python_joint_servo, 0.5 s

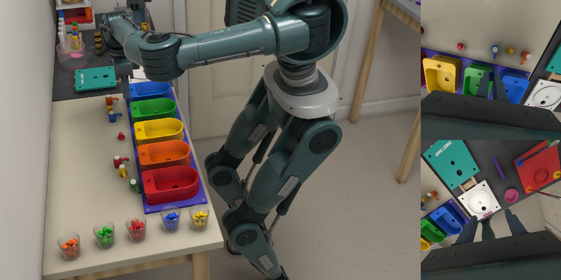R joints 101 80 -103 123 -90 87 -119, 355 -341 169, 0 0 -100, -30 -95 0, 60. L joints 83 2 -97 80 84 -82 79, 435 -65 91, 0 0 -100, 0 -100 0, 11. Torso joints 409. Base. Camera 456 1056 801, -18 -76 -63, -97 23 0
right.servo_j([1.758, 1.397, -1.799, 2.153, -1.570, 1.518, -2.085])
right.gripper.move(0.060)
left.servo_j([1.451, 0.041, -1.693, 1.404, 1.472, -1.427, 1.382])
left.gripper.move(0.011)
torso.move(0.409)
base.move(0.000, 0.000, 0.000)

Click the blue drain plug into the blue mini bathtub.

right.servo_j([1.757, 1.396, -1.799, 2.153, -1.571, 1.517, -2.084])
left.servo_j([1.394, -0.154, -1.735, 1.406, 1.421, -1.409, 1.590])
left.gripper.move(0.000)
